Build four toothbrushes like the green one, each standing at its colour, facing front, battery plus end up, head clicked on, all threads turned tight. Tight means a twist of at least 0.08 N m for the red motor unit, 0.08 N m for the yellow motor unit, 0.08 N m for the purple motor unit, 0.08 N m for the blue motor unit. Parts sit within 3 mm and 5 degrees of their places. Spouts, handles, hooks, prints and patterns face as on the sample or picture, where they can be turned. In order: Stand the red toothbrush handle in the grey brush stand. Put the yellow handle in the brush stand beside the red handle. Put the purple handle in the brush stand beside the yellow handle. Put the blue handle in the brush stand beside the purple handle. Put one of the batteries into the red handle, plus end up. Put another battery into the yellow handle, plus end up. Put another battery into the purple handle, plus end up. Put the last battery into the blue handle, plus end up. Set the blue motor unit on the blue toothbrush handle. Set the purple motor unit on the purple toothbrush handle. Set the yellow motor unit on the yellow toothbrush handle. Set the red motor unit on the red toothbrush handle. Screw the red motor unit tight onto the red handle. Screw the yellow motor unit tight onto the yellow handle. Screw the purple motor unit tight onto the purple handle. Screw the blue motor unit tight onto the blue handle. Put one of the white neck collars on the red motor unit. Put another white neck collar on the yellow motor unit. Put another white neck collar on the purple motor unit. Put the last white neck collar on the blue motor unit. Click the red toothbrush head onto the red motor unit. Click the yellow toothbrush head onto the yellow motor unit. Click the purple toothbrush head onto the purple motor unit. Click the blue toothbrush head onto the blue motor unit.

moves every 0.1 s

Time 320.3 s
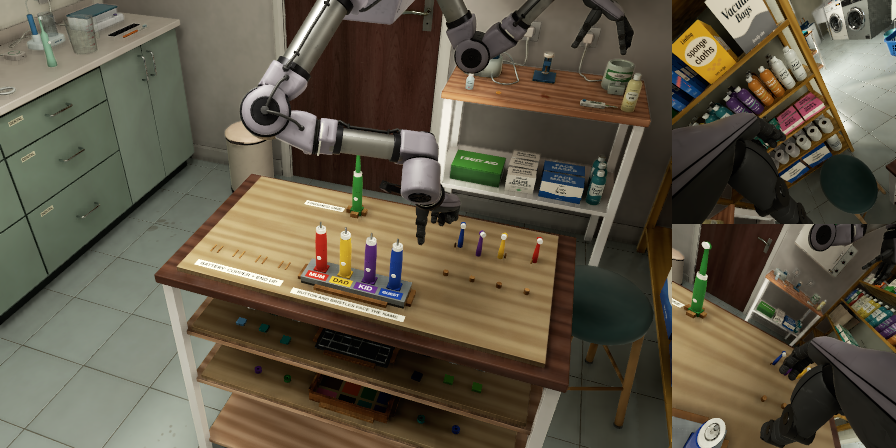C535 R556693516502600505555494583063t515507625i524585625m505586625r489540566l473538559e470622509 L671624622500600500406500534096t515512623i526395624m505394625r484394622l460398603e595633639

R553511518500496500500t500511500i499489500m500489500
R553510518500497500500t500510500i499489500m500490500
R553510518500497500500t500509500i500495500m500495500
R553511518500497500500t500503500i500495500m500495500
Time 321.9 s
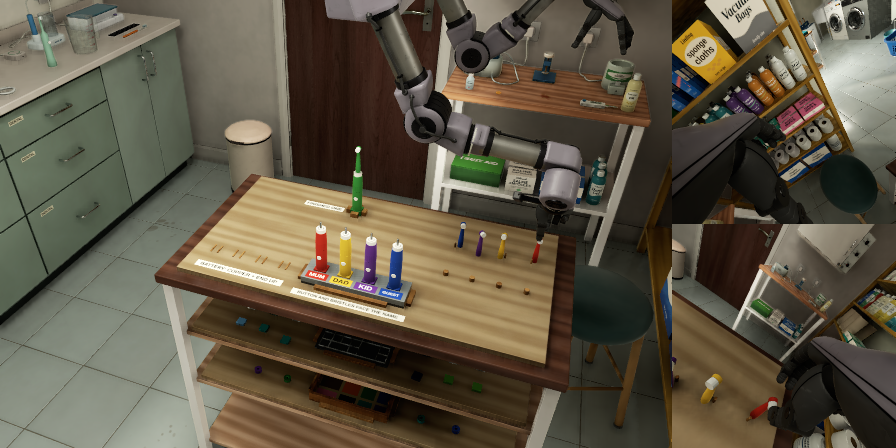C535 R627711539502600506540494591031t515523624i523570625m505569625r489540566l473538560e551637544 L671624622500600500406500534096t515512623i526395624m505394625r484394622l460398603e595633639

hold
hold
R500513500500500499500
R500525500
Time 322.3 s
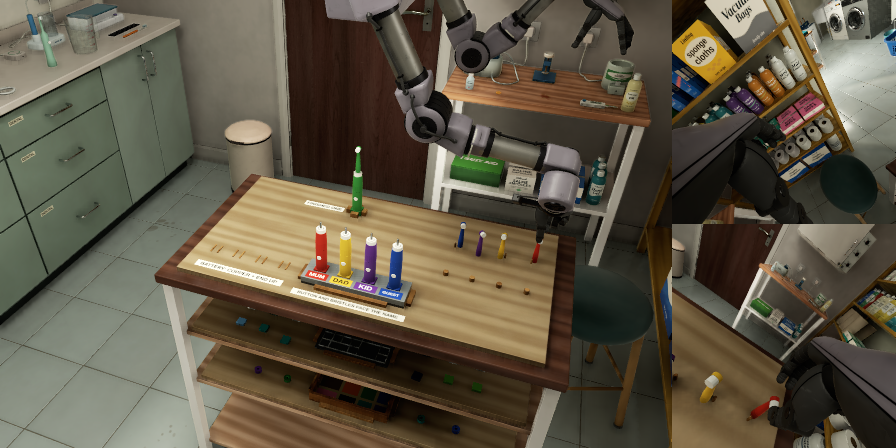C535 R627714540503600506540493591031t515523624i523570625m505569625r489540566l473538560e551637543 L671624622500600500406500534096t515512623i526395624m505394625r484394622l460398603e595633639

R499529499
R500524499t500502500i500499500m500498500
R500519500t500505500i500496500m500495500
R500515500i500496500m500495500
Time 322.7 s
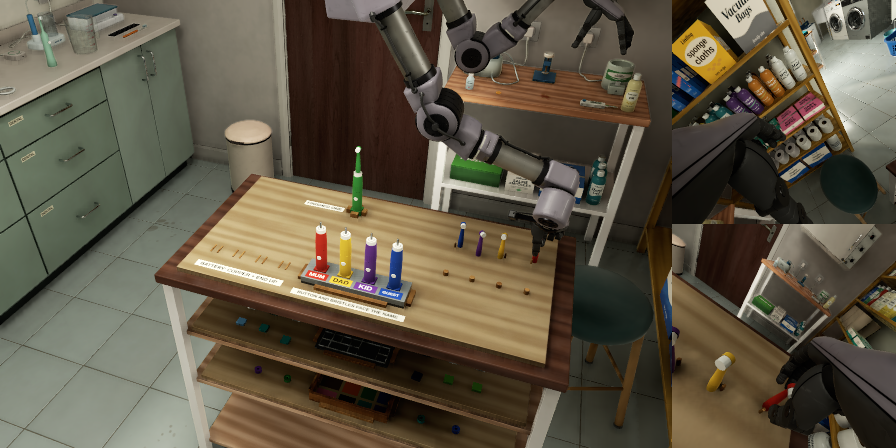C535 R627724540503600506540493591025t515527624i522567625m505566625r489540566l473538560e557634540 L671624622500600500406500534096t515512623i526395624m505394625r484394622l460398603e595633639

R500508500t500504500i500495500m500495500
R500503500t500504500i500495500m500495500
Rt500504500i500495500m500495500
R501500500t500504500i500495500m500495500
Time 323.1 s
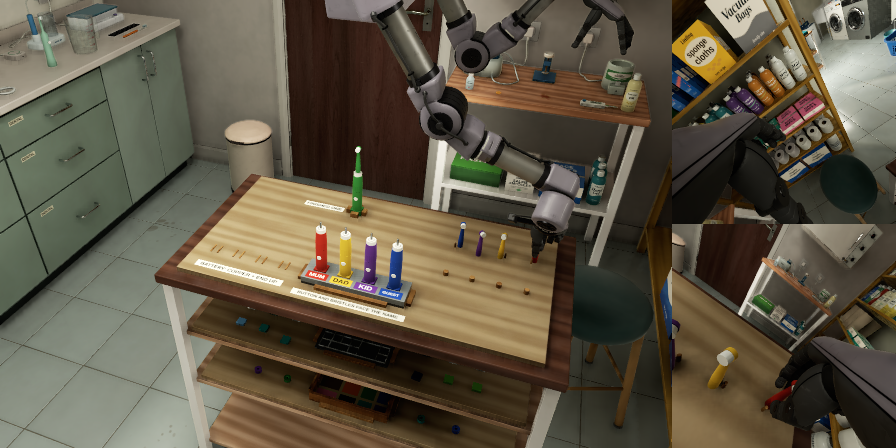C535 R627725539503600506540493591014t515531624i522561625m505560625r489540566l473538560e559633539 L671624622500600500406500534096t515512623i526395624m505394625r484394622l460398603e595633639

Rt500504500i500495500m500495500
Rt500504500i500495500m500495500
Rt500504500i500495500m500495500
Rt500505500i500495500m500494500
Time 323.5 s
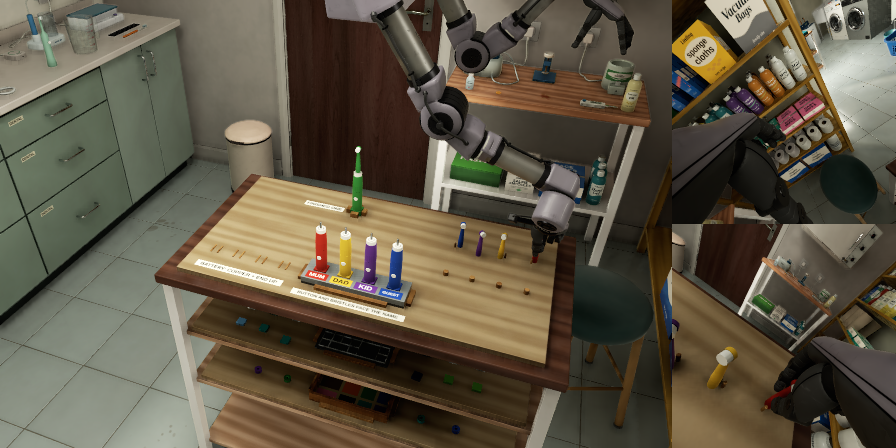C535 R627725539503600506540493591006t515535625i521556626m505555626r489540566l473538560e559633539 L671624622500600500406500534096t515512623i526395624m505394625r484394622l460398603e595633639

Rt500499500i499494500m500500499
Rt500507498i500497499m500496498l500500499
Rt502520493i499492496m500491495r500500497l500500497
Rt502525490i499491495m500489494
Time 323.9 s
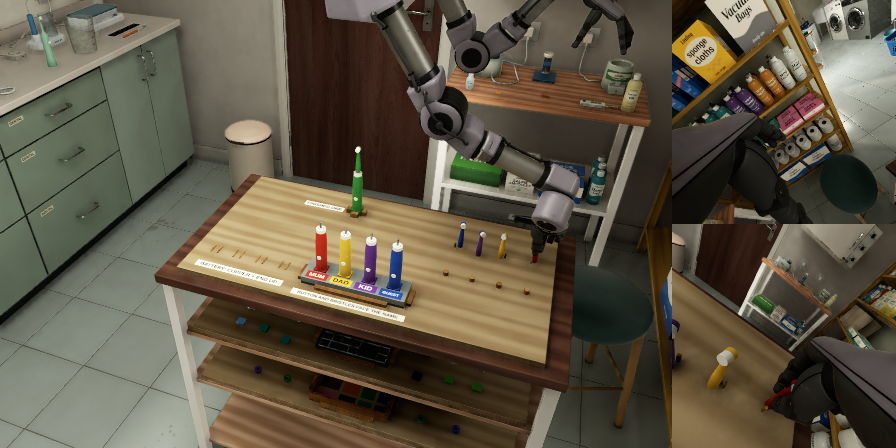C535 R627725539503600506540493591003t515536624i521554625m505554625r489540565l473538558e559633539 L671624622500600500406500534096t515512623i526395624m505394625r484394622l460398603e595633639

Rt502522491r500500497l500500497
Rt502522491i499488495m500488494r500500497l500500498
R500498500t502521492r500500497l500500498
R500488500r500500497l500500498
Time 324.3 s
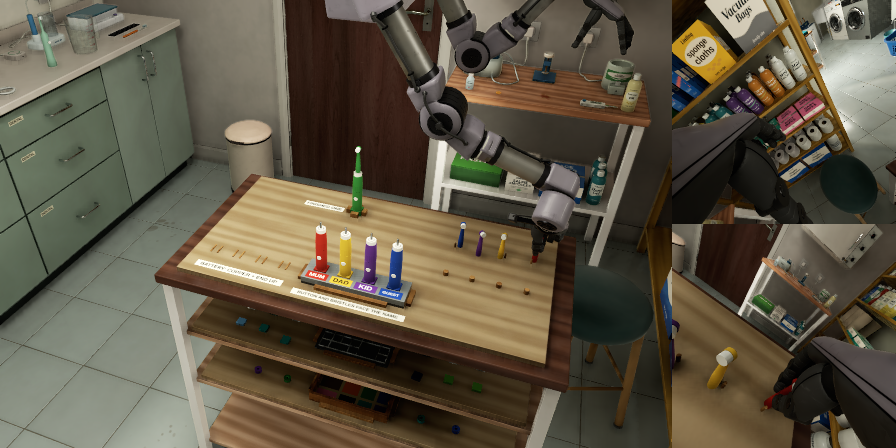C535 R627724539503600506540493591002t516537624i521555625m505554626r489540561l473538555e559633539 L671624622500600500406500534096t515512623i526395624m505394625r484394622l460398603e595633639

R498478499
R491472495r500501497l500501498
R482472489t502524490i499487495m500487493l500501498
R475477486t503527488i499485494m500486492r500501498l500501498
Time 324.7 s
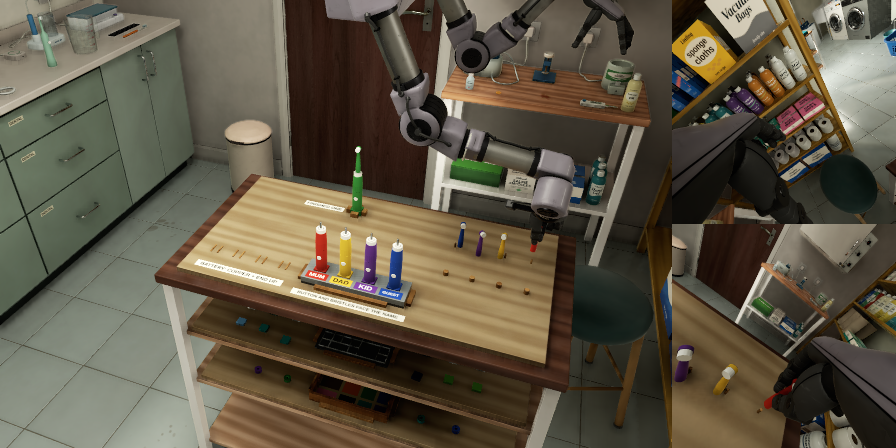C535 R622713537503600506540493591002t515538624i521554625m505554626r488541558l473539553e549638542 L671624622500600500406500534096t515512623i526395624m505394625r484394622l460398603e595633639

R471481487t503530486i499484493m500484491r500501498l500501498
R472487489t503529486
R475492491501499500500r500501499l500501499
R484498494
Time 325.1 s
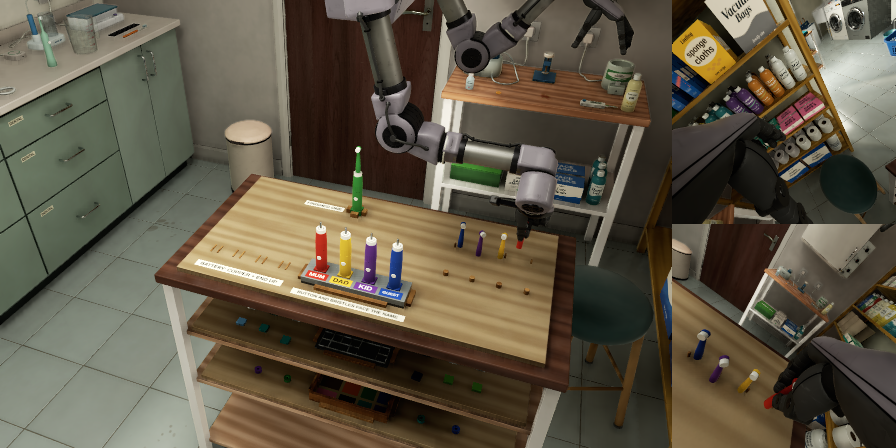C535 R612708532504600506540493591001t516538624i521554625m505554626r488542556l472540551e536642541 L671624622500600500406500534096t515512623i526395624m505394625r484394622l460398603e595633639

R492502497t502525489i499485494m500485492
Rt501520492i499488495m500488494
hold
hold
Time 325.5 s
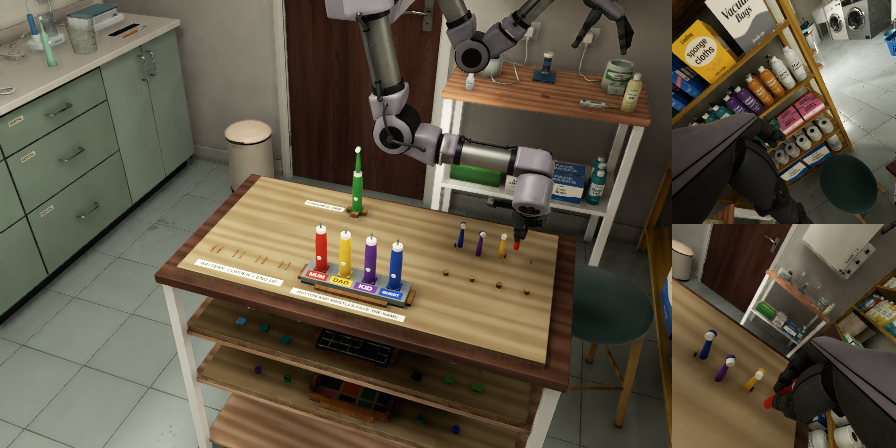C535 R611709532503600507540493592002t515538624i521554626m505554626r488543556l472540551e534642541 L671624622500600500406500534096t515512623i526395624m505394625r484394622l460398603e595633639

B499500499
B493504491
B481510476
B467518458
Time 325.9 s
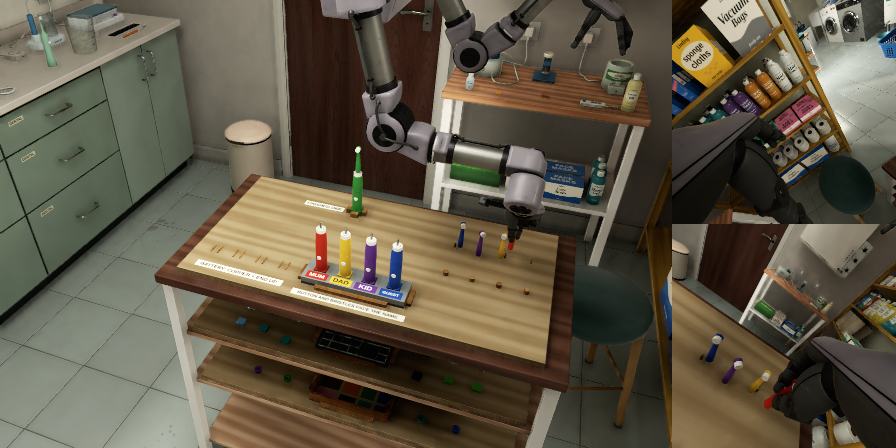C535 R605709532504600507543493590002t515538624i521554625m505554626r488543556l472540551e530642543 L669624620500600500408500538096t515512623i526395624m505394625r484394622l460398603e593633640

B457524444
B450528434
B446530430
B447530431
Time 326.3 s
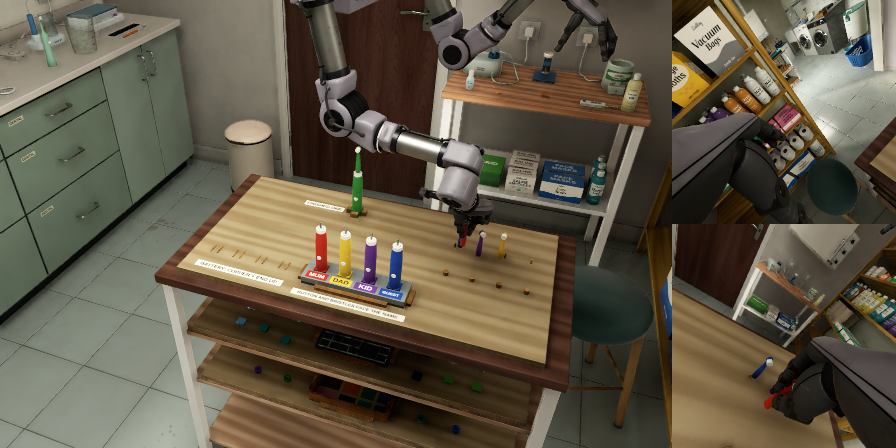C535 R575709537505600506560493580002t515538624i521554625m505554626r488543556l472540551e506642560 L654624611500600500416500555096t515512623i526395624m505394625r484394622l460398603e585633644

B453527438
B461523448
B472516462
B486508481
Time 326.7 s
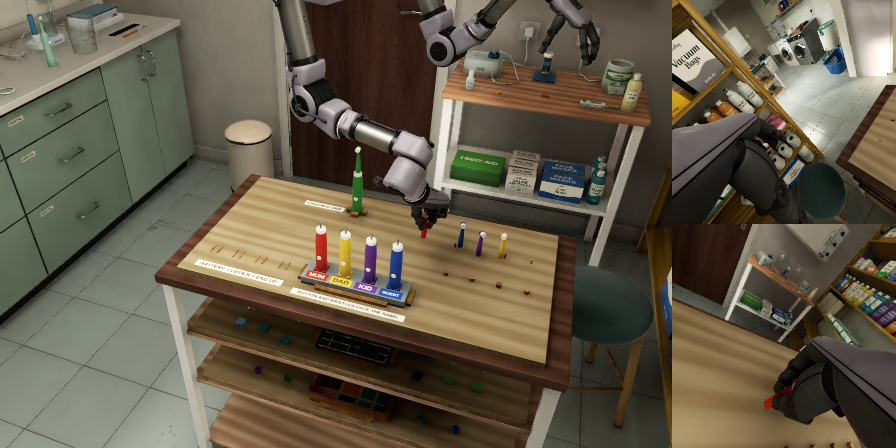C535 R555709545505600505570492571002t515538624i521554625m505554626r488543556l472540551e487642579 L644624607500600500425500566096t515512623i526395624m505394625r484394622l460398603e579633650

hold
hold
hold
hold
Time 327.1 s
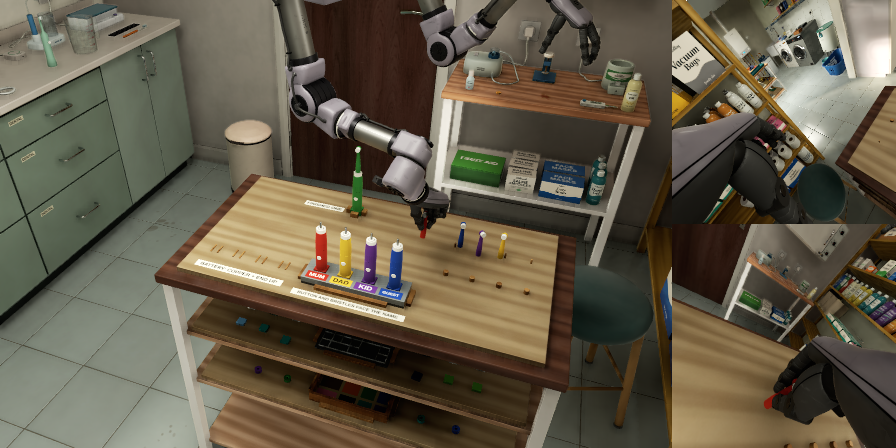C535 R555709544505600505570493571002t515538624i521554625m505554626r488543556l472540551e487642580 L644624607500600500425500566096t515512623i526395624m505394625r484394622l460398603e579633650

hold
R489494497500499500500
R476488493500498500500
R461483489500496499500
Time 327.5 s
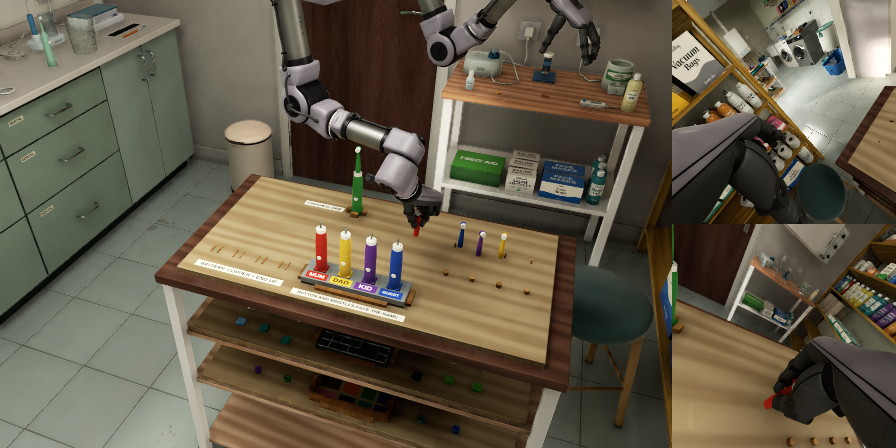C535 R549706543505600505569493572002t515538624i521554625m505554626r488543556l472540551e482643579 L644624607500600500425500566096t515512623i526395624m505394625r484394622l460398603e579633650

R456480487500495499500t502523490i499486494m500487492
R452478486500495499500t502526488i499485493m500485491
R451477486500495499500t503529487i499483493m500484491
R452478487500495499500
